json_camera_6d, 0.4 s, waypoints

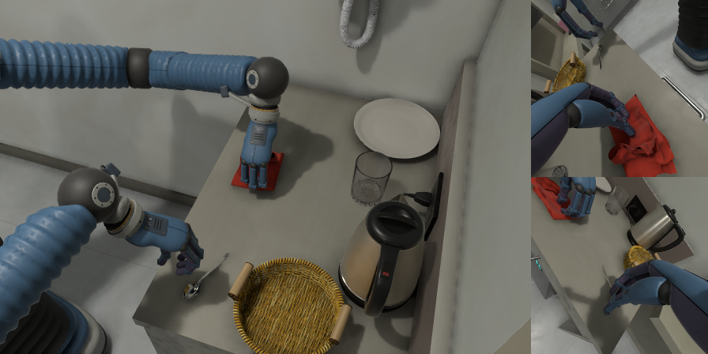R -178 155 887, -5 64 77, 100 3 4, 20, tips 15 24 144, 23 59 142, 6 59 142, -11 60 137. L -23 -11 1095, 4 51 86, 21 -84 49, 17, tips 15 -25 145, 23 -57 142, 6 -58 142, -11 -58 138. Camera 1613, -1 -64 -77
{"right": {"position": [-0.178, 0.155, 0.887], "rotation": [-0.006, -0.770, 0.638, 0.999, 0.026, 0.041], "gripper": 0.020, "thumb": [0.015, 0.024, 0.144], "index": [0.023, 0.059, 0.142], "middle": [0.006, 0.059, 0.142], "ring": [-0.011, 0.060, 0.137]}, "left": {"position": [-0.023, -0.011, 1.095], "rotation": [-0.977, -0.162, 0.142, 0.211, -0.843, 0.495], "gripper": 0.017, "thumb": [0.015, -0.025, 0.145], "index": [0.023, -0.057, 0.142], "middle": [0.006, -0.058, 0.142], "ring": [-0.011, -0.058, 0.138]}}

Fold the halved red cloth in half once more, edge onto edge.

{"right": {"position": [-0.178, 0.155, 0.887], "rotation": [-0.006, -0.770, 0.638, 0.999, 0.026, 0.041], "gripper": 0.021, "thumb": [0.015, 0.024, 0.145], "index": [0.023, 0.059, 0.142], "middle": [0.006, 0.059, 0.142], "ring": [-0.010, 0.060, 0.137]}, "left": {"position": [-0.021, -0.016, 1.099], "rotation": [-0.976, -0.163, 0.142, 0.213, -0.842, 0.495], "gripper": 0.049, "thumb": [0.015, -0.009, 0.144], "index": [0.022, -0.081, 0.142], "middle": [0.006, -0.074, 0.142], "ring": [-0.011, -0.074, 0.138]}}
